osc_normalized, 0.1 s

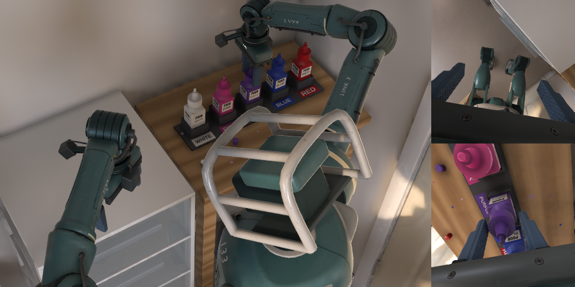R 327 -531 116, -1 -1 -100, 79 -61 0, 47. L 348 58 274, 0 0 -100, 0 -100 0, 110. Base. Camera -120 653 1336, 27 -59 -77, -89 -45 3

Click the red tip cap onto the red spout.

[0.000, 0.000, 0.050, 0.000, 0.000, 0.000, 0.15, 0.000, 0.000, 0.000, 0.000, 0.000, 0.000, -1.00, 0.000, 0.000, 0.000]
